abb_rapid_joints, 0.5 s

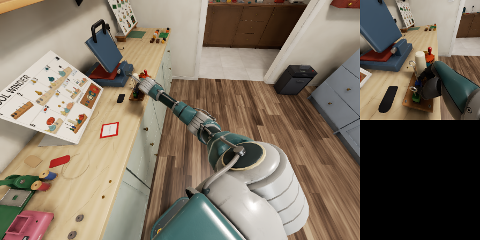R joints 40 28 -25 70 12 -49 85, 767 -267 51, 56 40 -73, 61 -79 4, 2, tips 15 36 124, 17 61 126, 7 45 63, -10 43 56, -22 42 51. Torso joints 681. Base. Camera 109 -54 574, 45 -40 -80, -66 -75 0
MoveAbsJ [40.2,27.9,-25.2,70.2,12.5,-49.0,85.4], vmax, fine, tool0;
g_MoveTo 2.3;
Set_thumb [15.1,35.6,124.1];
Set_index [17.0,61.0,126.0];
Set_middle [6.7,44.7,62.9];
Set_ring [-9.9,43.1,55.8];
Set_little [-21.9,42.1,50.7];
Set_torso [681.2];
Set_base [0.0,0.0,0.0];

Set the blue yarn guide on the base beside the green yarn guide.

MoveAbsJ [40.5,27.8,-25.0,71.4,11.8,-51.8,86.1], vmax, fine, tool0;
g_MoveTo 9.3;
Set_thumb [16.2,29.9,123.9];
Set_index [21.8,65.3,125.6];
Set_middle [6.7,44.8,62.8];
Set_ring [-10.2,42.5,56.1];
Set_little [-21.3,41.6,51.0];
Set_base [-0.1,-0.1,0.0];
